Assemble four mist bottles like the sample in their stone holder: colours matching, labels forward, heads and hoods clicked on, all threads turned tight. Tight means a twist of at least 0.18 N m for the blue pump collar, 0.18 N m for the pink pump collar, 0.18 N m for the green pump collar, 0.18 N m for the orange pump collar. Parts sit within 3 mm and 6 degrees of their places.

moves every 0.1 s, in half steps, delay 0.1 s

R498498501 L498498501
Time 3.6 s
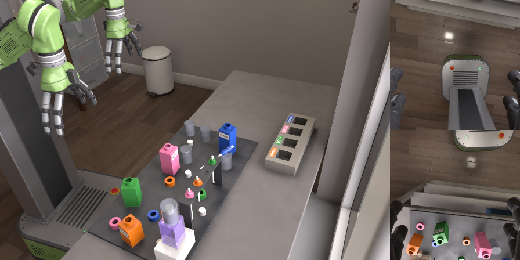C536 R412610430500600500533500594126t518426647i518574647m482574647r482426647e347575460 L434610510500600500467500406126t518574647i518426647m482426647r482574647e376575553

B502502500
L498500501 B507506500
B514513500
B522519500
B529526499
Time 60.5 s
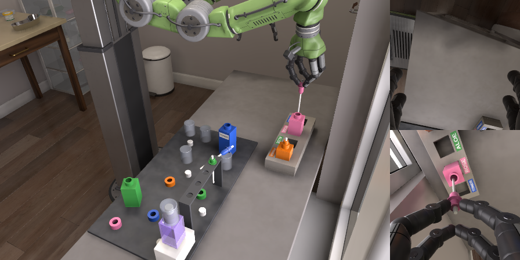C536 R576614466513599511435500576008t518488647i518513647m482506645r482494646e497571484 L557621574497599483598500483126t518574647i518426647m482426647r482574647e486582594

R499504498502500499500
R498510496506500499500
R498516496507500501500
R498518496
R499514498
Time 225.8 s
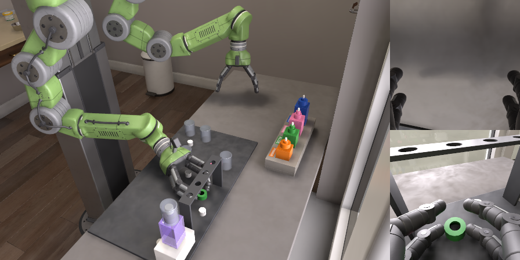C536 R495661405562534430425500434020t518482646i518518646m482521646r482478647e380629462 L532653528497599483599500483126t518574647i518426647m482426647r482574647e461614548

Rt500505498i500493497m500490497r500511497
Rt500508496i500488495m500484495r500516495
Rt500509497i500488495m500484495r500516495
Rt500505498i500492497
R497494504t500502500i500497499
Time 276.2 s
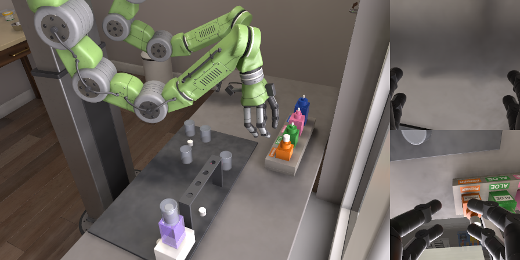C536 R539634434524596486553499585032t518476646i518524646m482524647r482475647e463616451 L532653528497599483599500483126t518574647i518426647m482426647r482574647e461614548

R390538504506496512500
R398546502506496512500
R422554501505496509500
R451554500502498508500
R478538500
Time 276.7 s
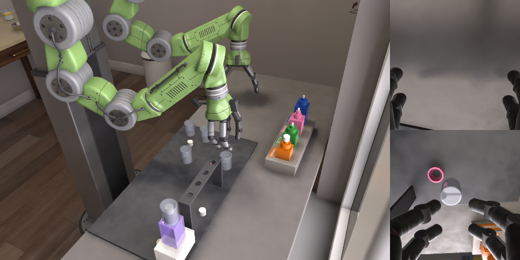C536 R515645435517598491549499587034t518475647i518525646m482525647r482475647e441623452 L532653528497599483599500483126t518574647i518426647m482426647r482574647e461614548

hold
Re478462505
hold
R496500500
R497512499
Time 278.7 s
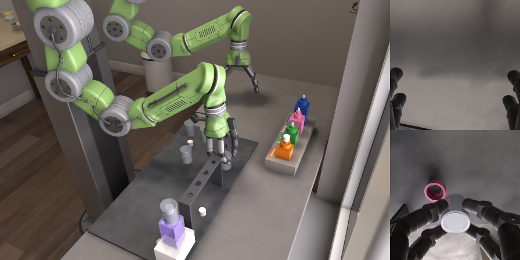C536 R514657435515599492550500587017t518484647i518517647m482518647r482483647e436628452 L532653528497599483599500483126t518574647i518426647m482426647r482574647e461614548

Rt500513494i500482492m500479490r500521490
hold
Rm500482492r500519492
hold
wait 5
R503472501500498500500
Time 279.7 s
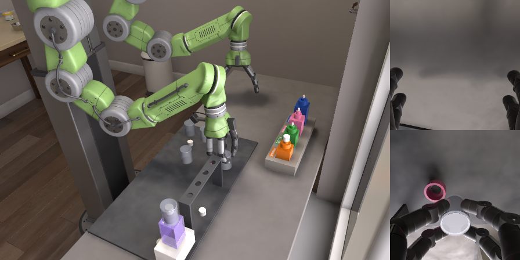C536 R514657435515599492550500587012t519486645i518515645m482515645r482485645e435628452 L532653528497599483599500483126t518574647i518426647m482426647r482574647e461614548

R510444502499496498500
R533424503499494498500i500481491m500480491r500520491
R557422502499492498500i500483492m500482492r500519492
R581422501498490496500
R590430501498488496500
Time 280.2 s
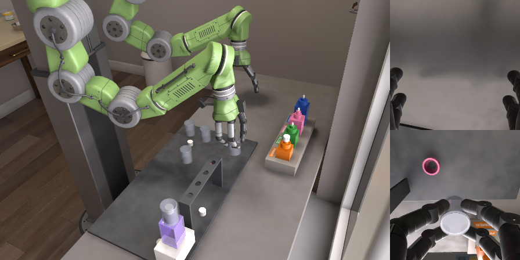C536 R522642435516598492545500589012t519486645i518515645m482515645r482485645e444620451 L532653528497599483599500483126t518574647i518426647m482426647r482574647e461614548

R597436500498488496500t499513495i501480491m501479491r501522490
R597442500499488494500t499515493i501477488m501476488r501525488
R597452500499488494500t499517492i501474486m501473486r501528486
R589464499499490494500i501474486m501473486r501527486
R568490501500494496500t499516492i501474486r501527486
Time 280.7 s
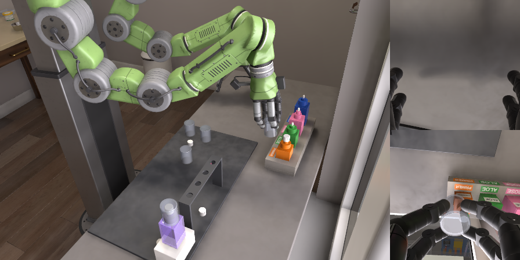C536 R548628435519598493536500593012t519487645i518515645m482515645r482486645e467606449 L533653528497599483599500483126t518574647i518426647m482426647r482574647e461614548

R543514501500496496500i501474486r501527486
R521518501
hold
Rt499513494i501477488m501477489r501523489
Rt499509496i501482492m501482493r501518493
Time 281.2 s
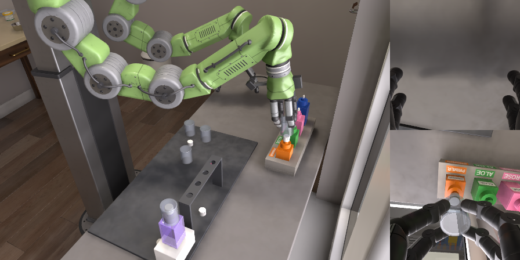C536 R556629435521598493533499594012t519487644i518515645m482515645r482486645e475603449 L533653528497599483599500483126t518574647i518426647m482426647r482574647e461614548

Ri501482492m501482493r501518493
Rt499510496i501482492m501482492r501518492
R497502499i501482492m501482492r501519492
R497502499
hold
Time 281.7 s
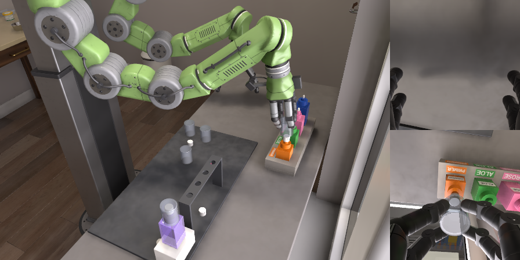C536 R556630435522597493533499594012t519486645i518515645m482515645r482485645e475604449 L533653528497599483599500483126t518574647i518426647m482426647r482574647e461614548

hold
R496512502501500502500i501482492m501482492r501519492
R496526502502500504500i501482492m501482493r501519492
R496532500502500504500i501482492m501482493r501519492
R497526499i501482492m501482492r501519492
R497518499i501482492m501482492r501519492
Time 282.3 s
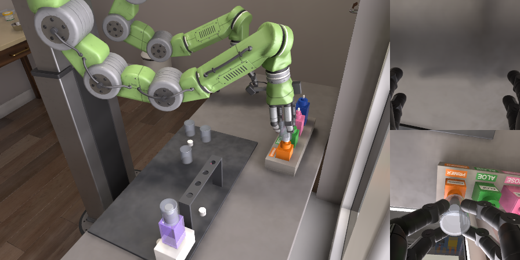C536 R556634436520598494533499594012t519486645i518515645m482515645r482485645e475606448 L533653528497599483599500483126t518574647i518426647m482426647r482574647e461614548

R498510501i501482492m501482492r501519492
R502506499i502482492m502482492r502519492
R504504498i502482492m502482492r502519492
R504504495503500505500i502482492m502482492r502519492
R504508498504500512500i502482492m502482492r502519492
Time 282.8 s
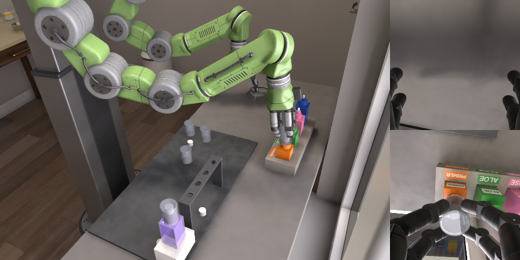C536 R557638435519598494533499594012t519486645i518515645m482515645r482485645e475607448 L532653528497599483599500483126t518574647i518426647m482426647r482574647e461614548

R504510498505500513500i502482492m502482492r502519492
R502514499504500512500i502482492m502482492r502519492
R499516498504500507500i502482492m502482492r502519492
R497518499i502482492m502482492r502519492
R497520499i502482492m502482492r502519492
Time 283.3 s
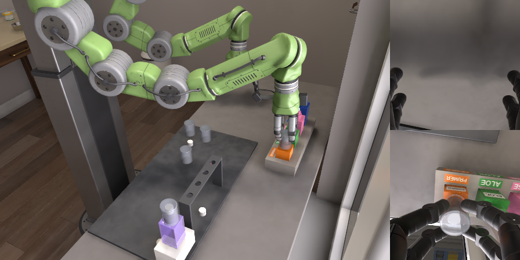C536 R558641435510600498533499594012t519486645i518515645m482515645r482485645e479603447 L533653528497599483599500483126t518574647i518426647m482426647r482574647e461614548

R497522499t499511495i502481491m502481492r502520491
R497522499t499514494i502478489m502478490r502523489
Rt499516493i502475487m502475488r502526487
Rt498516492i502474486m502474487r502527486
Rt499517492i500474487
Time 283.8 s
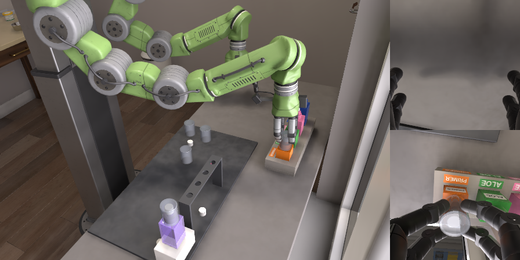C536 R558642435511599498533498594012t519487645i518515644m482514645r482485645e479604447 L532653528497599483599500483126t518574647i518426647m482426647r482574647e461614548

Rm500474487
R497506499
R497496499t499513494i500480491m500480491r500521491
R497494499498498501500t500504498i500493497m500493497r500507497
Rt500499500i500500499m500501500r500499500
Rt500499500i500501500
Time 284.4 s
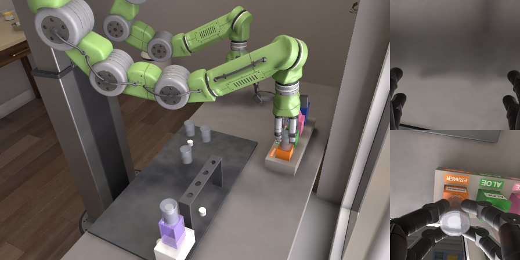C536 R558642435509600498533499595013t520486645i518515645m482515645r482484645e479603447 L533653528497599483599500483126t518574647i518426647m482426647r482574647e461614548

R496496500t499498500i500501500m500501500r500499500
Rt499498500i500502500m500501500r500499500
Rt499494500i500505500m500505500r500495500
Rt499492501i500508501m500507501r500493501
Rt499491501i500508501m500508501r500493501
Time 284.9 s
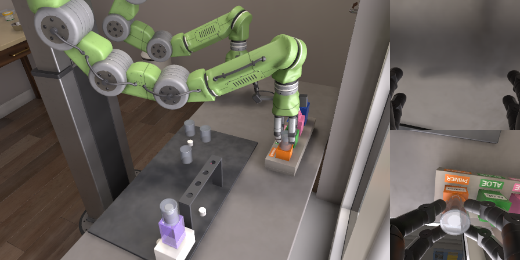C536 R558642435510599497533499595023t519481645i518520645m482519645r482480645e479603447 L533653528497599483599500483126t518574647i518426647m482426647r482574647e461614548

Rt500496501i500504501m500504501r500496501
Ri500501501
hold
R496496502
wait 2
R497500499
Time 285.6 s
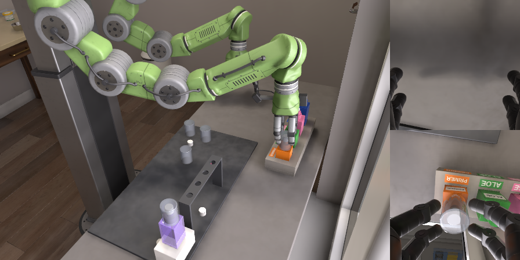C536 R558641435510599497533499595034t519475646i518525647m482525646r482475647e479603447 L533653528497599483599500483126t518574647i518426647m482426647r482574647e461614548

hold
R497484499500498500500
R494458501498496501500
R483444506492488506500m500501500
R464450514483472515500
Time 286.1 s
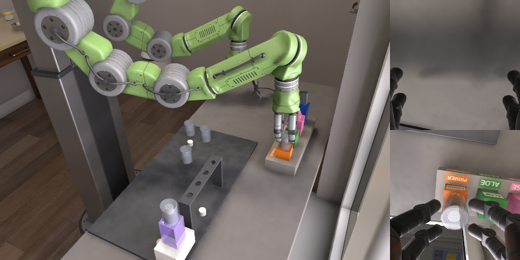C536 R557638435509600497531500595034t519475646i518525647m482525646r482475647e479601447 L533653528497599483599500483126t518574647i518426647m482426647r482574647e461614548

R443470520472454525500t500499500i500501500r500499500
R422492524464438536500
R409508524460426545500t500498500i500502500m500501500r500498500
R402516519459422552500
R401518512459424557500t500498500i500502500m500502500r500498500
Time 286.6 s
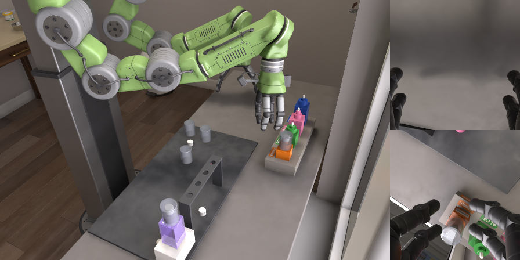C536 R542632439493596473486526596036t519474646i518526647m482526646r482474647e472593456 L533653528497599483599500483126t518574647i518426647m482426647r482574647e461614548

R402520510460424558500
R406522505460426563500e436514533
R411526501459430566500e438534527
R420532501461438565500e441550521 Le502498499
R428540500464444561500e445546515
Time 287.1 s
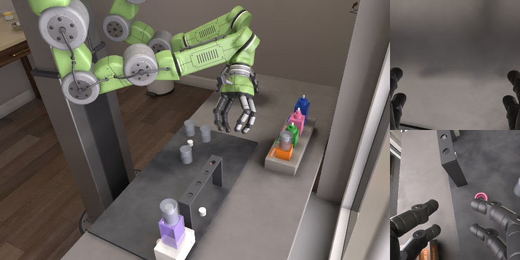C536 R518636440482572433419527551039t519472646i518528647m482528646r482472647e454595465 L532653528497598483599500483126t518574647i518426647m482426647r482574647e461614548

R446552500469456549500e457540508
R466560499477472534500
R481552498488486520500
R491526500
hold
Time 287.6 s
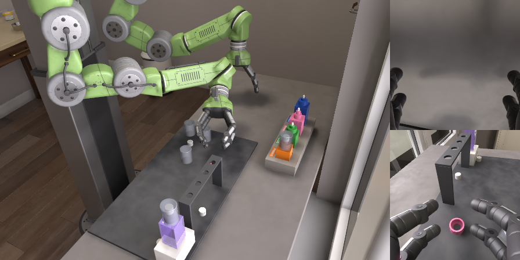C536 R506648439486547413401501517039t519472646i518528647m482528646r482472647e444605467 L532653528497599483599500483126t518574647i518426647m482426647r482574647e461614548

hold
R497498499500500500500
R496508493500498500500
R495522482500494500500
R494536474500488500500
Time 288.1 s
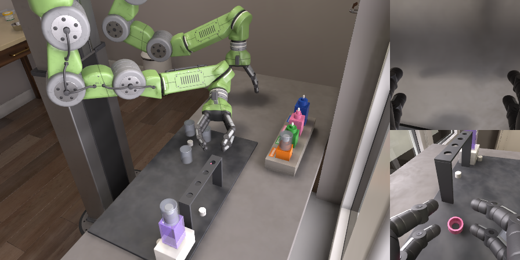C536 R506650438486547413401500515039t519472646i518528647m482528646r482472647e443606467 L532653528497599483599500483126t518574647i518426647m482426647r482574647e461614548

R493544468500484500500
R491542469499486498500
R492532475
R495520485
R498508492
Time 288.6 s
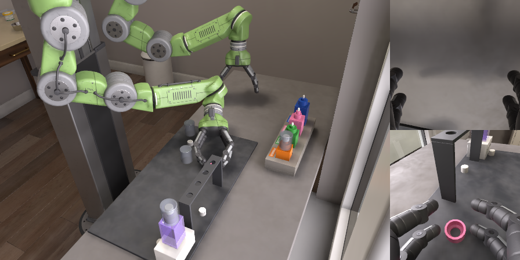C536 R505660431495547412400500506039t519472646i518528647m482528646r482472647e436614464 L532653528497599483599500483126t518574647i518426647m482426647r482574647e461614548

hold
hold
Rt500505500i500494500m500495500r500506500
Rt500510500i500489500m500489500r500511500
Rt500511500i500489500m500489500r500511500
Rt500502500i500495499m500496499r500504499
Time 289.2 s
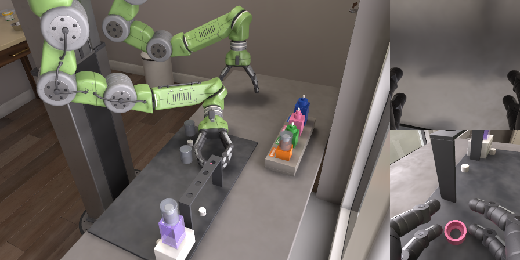C536 R505660431495547412400500506030t519477646i518523647m482524647r482477647e436615463 L532653528497599483599500483126t518574647i518426647m482426647r482574647e461614548

Rt500502499i500494497m500492497r500508497
Rt500505497i500490495m500487494r500514494
Rt500507497i500490496m500486495r500514495
Rr500514495
Rt500501499i500497499
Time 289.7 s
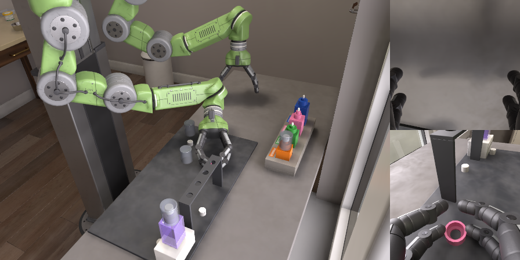C536 R505660431495547412400500506008t519486644i518510643m482521646r482480646e436615463 L533653528497599483599500483126t518574647i518426647m482426647r482574647e461614548

hold
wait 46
R499496503
R501478515
R505458527503500501500
R509456527515498499500
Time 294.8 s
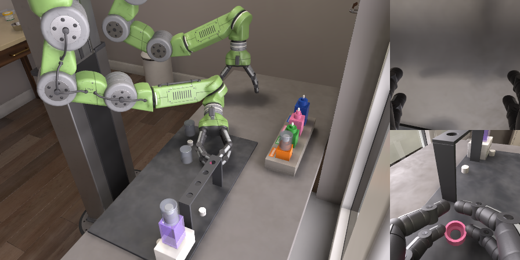C536 R505658433495547412400500506004t519487643i518507642m482521646r482480646e436614464 L533653528497599483599500483126t518574647i518426647m482426647r482574647e461614548

R514466520530498498500
R522484509555498499500
R531496500575498498500
R535504494590496497500
R536510491597496496500
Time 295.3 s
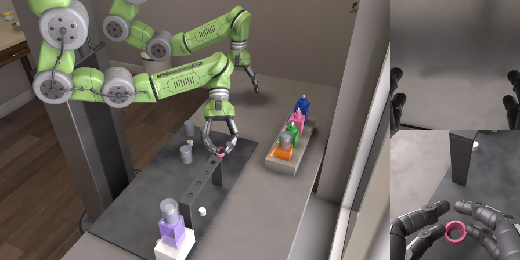C536 R511654437497580440400499504004t519487643i518507642m482521646r482480646e437609461 L532653528497599483599500483126t518574647i518426647m482426647r482574647e461614548

R534514487597496496500
R532518488593496498500
R526522489580496498500
R516526492559498497500
R506526495535500498500
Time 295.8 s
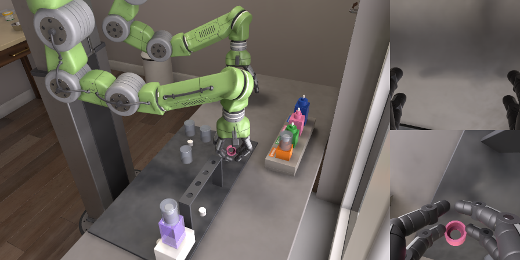C536 R519659437499599513400499499004t519487643i518507642m482521646r482480646e446608449 L533653528497599483599500483126t518574647i518426647m482426647r482574647e461614548

R499522498
R496516502
R496510502
R498504501
hold
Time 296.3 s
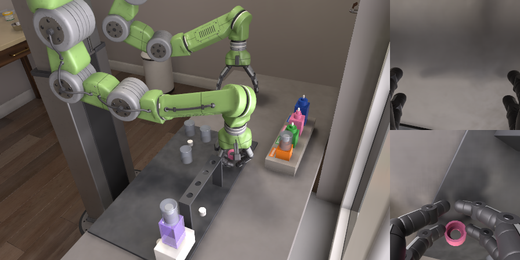C536 R520663437499597523400499499004t519487643i518507642m482521646r482480646e447610446 L532653528497599483599500483126t518574647i518426647m482426647r482574647e461614548

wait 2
Ri500501500
R498498501500498500500t500497502i500504502m500491497r500509497
Rt500491503i500513504m500499499r500501499
Rt500487503i500518504m500505500r500494500
Ri500516503m500506501r500493501
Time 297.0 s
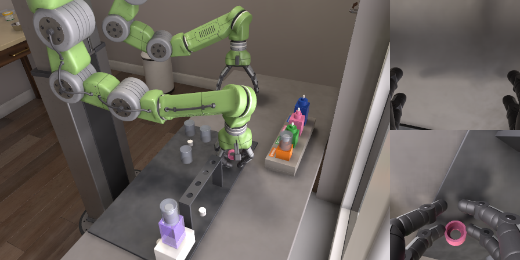C536 R520663437499597523400499499017t519482645i518514644m482522646r482479646e448610446 L532653528497599483599500483126t518574647i518426647m482426647r482574647e461614548

Rt500492502m500506501r500493501
Rt500495501m500503500r500497500
Rt500496501m500501500
Rt500500499
hold
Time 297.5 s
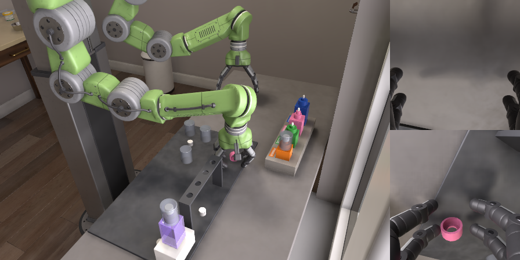C536 R520663437499597523400499499039t519471647i518526646m482527646r482473646e448610446 L532653528497599483599500483126t518574647i518426647m482426647r482574647e461614548

Rt500501500i500503501m500501500r500499500
R500500500
R504502500499496498500
R505500502492494497500i500503501
R502496504477496498500
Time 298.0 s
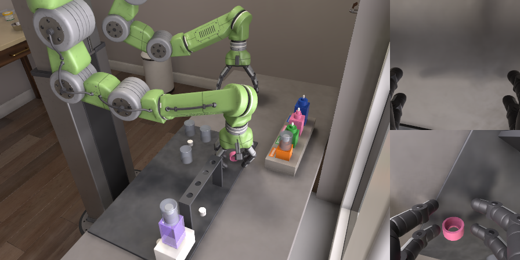C536 R521663437499597522400500497040t519472647i518529647m482528647r482472646e448610446 L532653528497599483599500483126t518574647i518426647m482426647r482574647e461614548

R501492506454498499500
R500486513432500499500i500499500
R498484519413500497500
R497486521399500495500i500499499
R497492521394500495500
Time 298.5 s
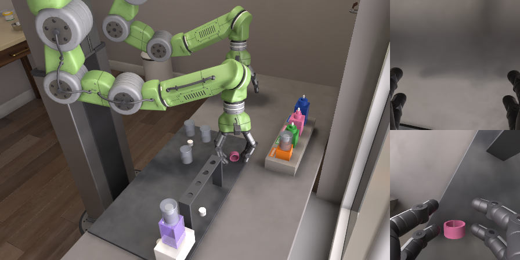C536 R521661438500595469400499496040t519472647i518529647m482528647r482472646e445611455 L532653528497599483599500483126t518574647i518426647m482426647r482574647e461614548

R498496523397500496500
R501498520411498496500
R500500518427498497500
R499502512445498499500
R497502508465500498500
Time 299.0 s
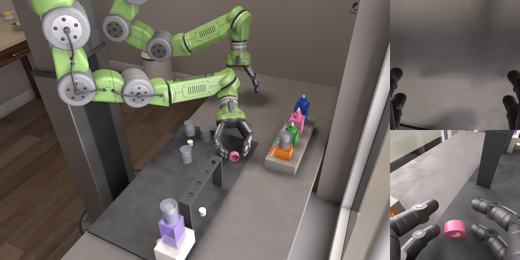C536 R521659441503545411400500496040t519472647i518528646m482528647r482472646e448614469 L533653528497599483599500483126t518574647i518426647m482426647r482574647e461614548

R497502504481500498500
hold
hold
hold
R497500499500498500500
R498502501500496500500t500503500i500498500m500497500r500502500
